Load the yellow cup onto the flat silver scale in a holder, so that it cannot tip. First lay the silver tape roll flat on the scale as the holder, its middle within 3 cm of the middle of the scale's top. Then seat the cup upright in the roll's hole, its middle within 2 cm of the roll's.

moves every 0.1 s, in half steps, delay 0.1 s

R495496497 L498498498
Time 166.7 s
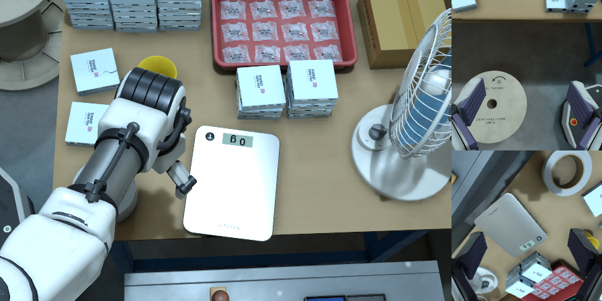C567 R485704325500600500425500567096e454620259 L344707488574568500500500400096e274598486

R493500497498492498500
R490504500491476497495
R487508504489466496500
R483512509487462496495
R481514509487462496500
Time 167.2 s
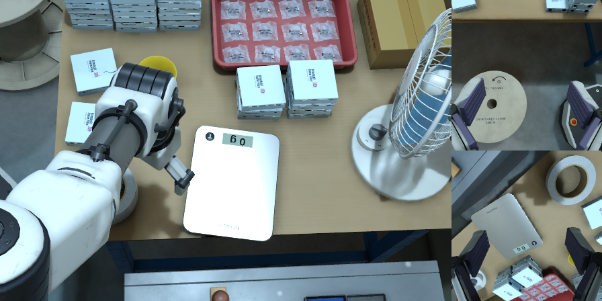C567 R483707326503600493414506550088e459605270 L344707488573568500500500400096e274597486

R479514510487462498496
R477518510489464498500
R475520510489464496495
R476522512489462496500
R474524515487462496495
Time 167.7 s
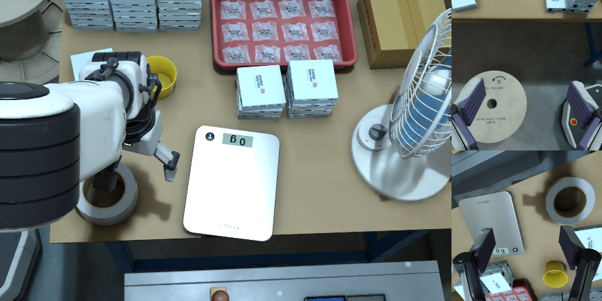C567 R478712329510598484403513519079e465596291 L344707488573568500500500400096e273597486

R474526517487462496500
R472526517487462496496
R472524515489464498500
R472524515489464498495
R474526515489462498500
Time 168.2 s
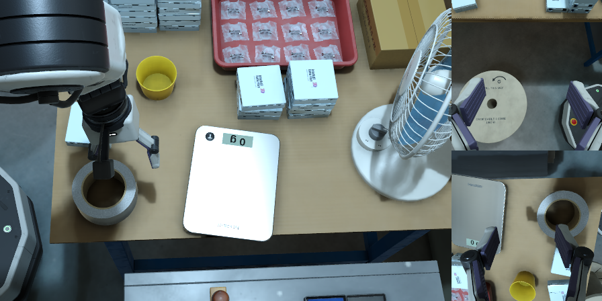C567 R472719333519596478402516486064e467594315 L344707488573568500500500400096e273597486

R474526515489462496496
R474526515489464496500
R474526517487464496495
R474526517487462496500
R472526517489462498497
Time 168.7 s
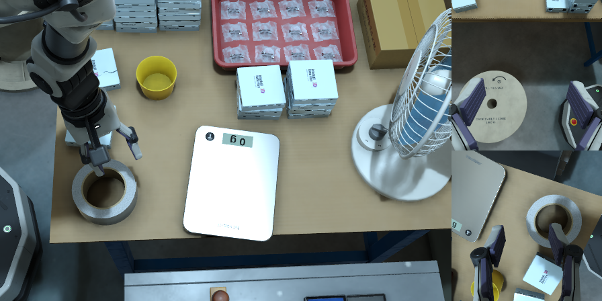C567 R466726338530592475413515453055e465600340 L344707488573568500500500400096e273597485

R472526515489462498500
R474526515489462498500
R476526514489464496500
R476526514489464496500
R478524514487462496500
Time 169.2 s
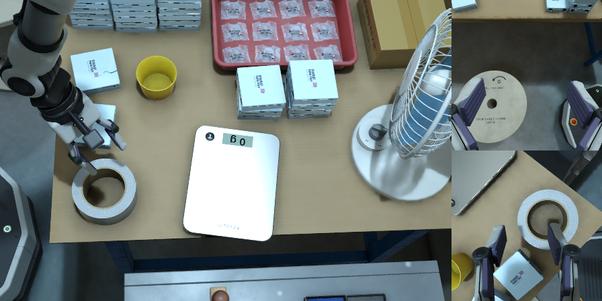C567 R459733342540589477433511427052e459609359 L344707488573568500500500400096e273597485

R480520514487462498500
R482518511489462498500
R483518509489462496500
R485518509489462496500
R485516509487462496500
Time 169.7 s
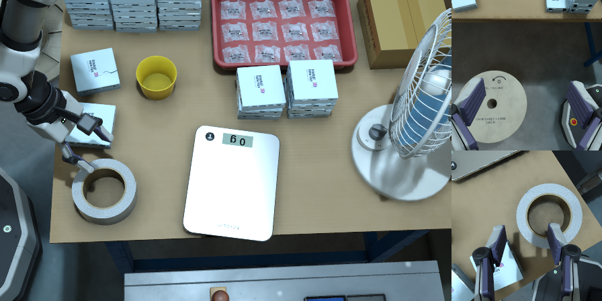C567 R455738346549585482461504408052e452619371 L344707488573568500500500400096e273597485

R489510506491472497500
R494504501496486499500
hold
hold
hold
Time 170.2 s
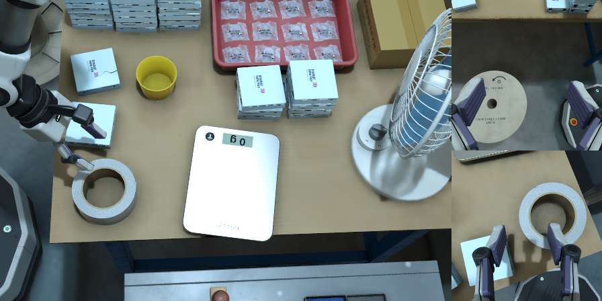C567 R454739347552584485473500404052e450622374 L344707488574568500500500400096e273597485

hold
hold
R501498496
hold
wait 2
R511524496
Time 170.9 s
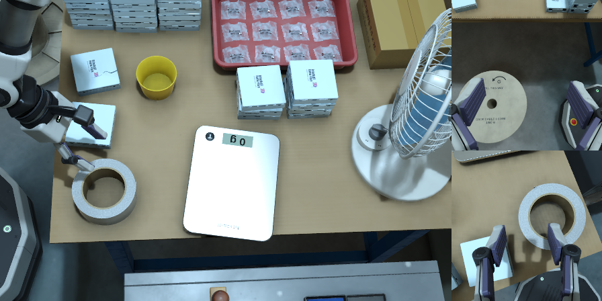C567 R454739346552584485473500404052e451622373 L344707488574568500500500400096e273597485

R523548494
R531566491
R531564491
R525554492
R517538493
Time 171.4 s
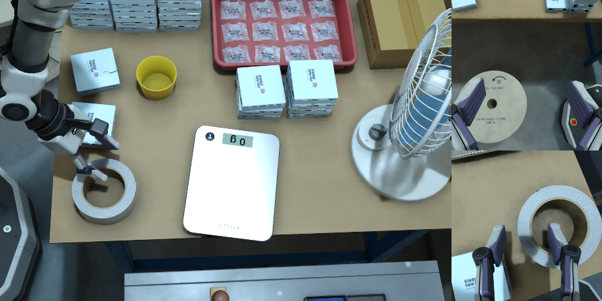C567 R460752345552584485473500404052e454634369 L344707488573568500500500400096e273597485

R507520495
hold
hold
R500498500502500500488
hold
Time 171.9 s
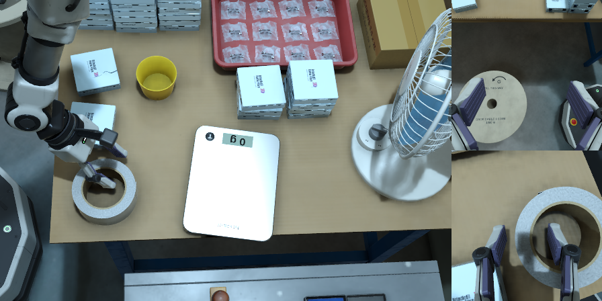C567 R462756345552584485473500404051e454636368 L344707488574568500500500400096e273597485

hold
hold
R500500498500500500460
hold
hold
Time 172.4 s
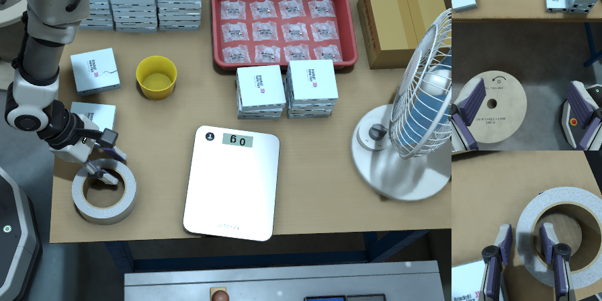C567 R462756345552584485473500404029e454636368 L344707488574568500500500400096e273597485

hold
hold
hold
R499478496
R504456497
R522436500498496500500
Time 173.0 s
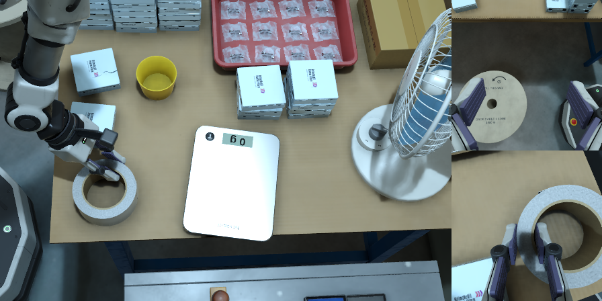C567 R462753345552584486473501404022e455632367 L344707488573568500500500400096e273597485

R545432504498492500500
R577448509500490500500
R599472511500490498500
R614490513500490498500
R616498513500490498500
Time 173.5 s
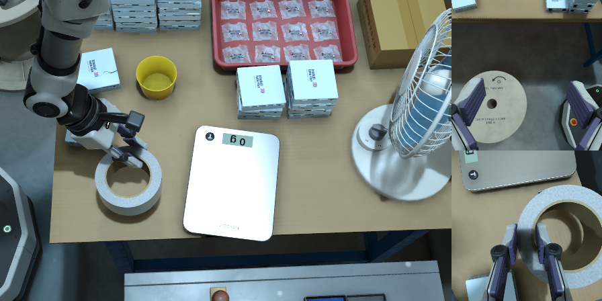C567 R479742347553584489480500402022e464619352 L344707488574568500500500400096e273597485

R614500513500490500500
R614500515500490498500
R608500516500490498500
R604500513500490498500
R587502511500488500500
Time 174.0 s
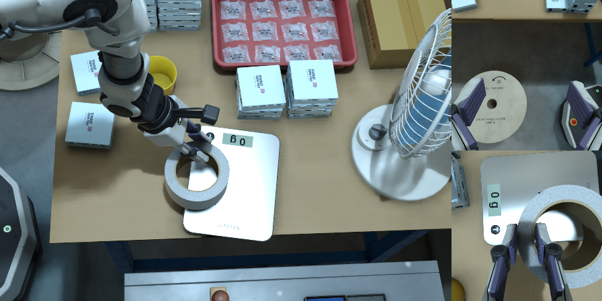C567 R507743351554584493488500401022e467620343 L344707488573568500500500400096e273597485

R568502509500490498500
R539500505500494498500
hold
hold
hold
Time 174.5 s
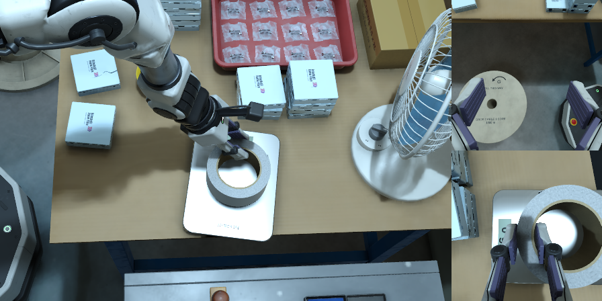C567 R520744352554584497493500400022e468623342 L344707488573568500500500400096e273597485

hold
hold
R496500499498500500500
R494498499
hold
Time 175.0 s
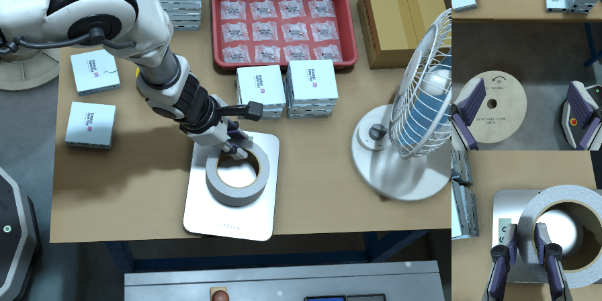C567 R519744353554584496494500400022e468623343 L344707488573568500500500400096e273597485

hold
hold
R500516498
R500534500500500498500
R500538498
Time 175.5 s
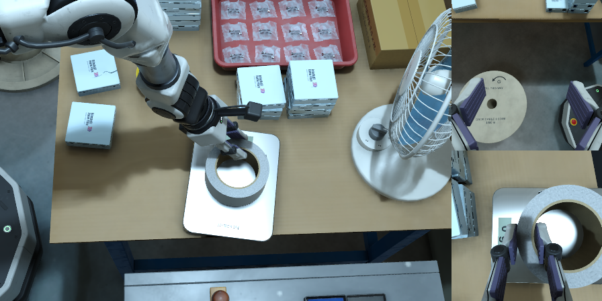C567 R519747353554584496493500400022e467627344 L344707488573568500500500400096e273597485

R498526498
R498512498
R495504497502500500530
hold
hold
